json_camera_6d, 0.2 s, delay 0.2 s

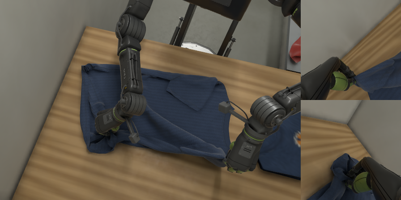R -151 119 966, 0 37 93, -97 21 -8, 2, tips 15 34 125, 22 52 126, 1 51 126, -13 47 122, -28 48 109. L 242 186 802, 0 37 93, 39 -86 34, 0, tips 16 -40 125, 22 -53 127, 6 -49 126, -12 -47 121, -28 -49 109. Base. Camera 970, 1 -37 -93
{"right": {"position": [-0.151, 0.119, 0.966], "rotation": [0.223, 0.908, -0.356, -0.975, 0.206, -0.084], "gripper": 0.002, "thumb": [0.015, 0.034, 0.125], "index": [0.022, 0.052, 0.126], "middle": [0.001, 0.051, 0.126], "ring": [-0.013, 0.047, 0.122], "little": [-0.028, 0.048, 0.109]}, "left": {"position": [0.242, 0.186, 0.802], "rotation": [-0.922, -0.361, 0.139, 0.387, -0.856, 0.344], "gripper": 0.000, "thumb": [0.016, -0.040, 0.125], "index": [0.022, -0.053, 0.127], "middle": [0.006, -0.049, 0.126], "ring": [-0.012, -0.047, 0.121], "little": [-0.028, -0.049, 0.109]}, "base": [0.000, 0.000, 0.000]}

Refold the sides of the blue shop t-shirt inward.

{"right": {"position": [-0.157, 0.111, 0.952], "rotation": [0.223, 0.907, -0.356, -0.975, 0.206, -0.084], "gripper": 0.000, "thumb": [0.020, 0.074, 0.105], "index": [0.018, 0.029, 0.115], "middle": [0.005, 0.038, 0.119], "ring": [-0.012, 0.047, 0.122], "little": [-0.028, 0.048, 0.109]}, "left": {"position": [0.242, 0.186, 0.802], "rotation": [-0.922, -0.361, 0.139, 0.387, -0.856, 0.343], "gripper": 0.000, "thumb": [0.020, -0.078, 0.105], "index": [0.019, -0.029, 0.115], "middle": [0.005, -0.037, 0.120], "ring": [-0.012, -0.047, 0.121], "little": [-0.028, -0.049, 0.109]}, "base": [0.000, 0.000, 0.000]}
